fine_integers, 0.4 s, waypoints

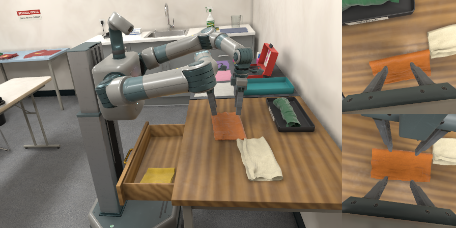R 515 -39 912, 17 0 -99, 0 -100 0, 80. L 629 -40 911, -8 -1 -100, 0 -100 1, 80. Base. Camera 528 -1332 1497, -16 89 -42, 99 14 -9
51475,-3936,91165,31268,53,2705,7968,62880,-3976,91144,31329,9,-1300,8013,0,0,0

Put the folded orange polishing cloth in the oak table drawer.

51887,-4661,83331,31341,1176,2666,7968,63663,-4187,83373,31348,787,-1354,8013,-40,-24,0
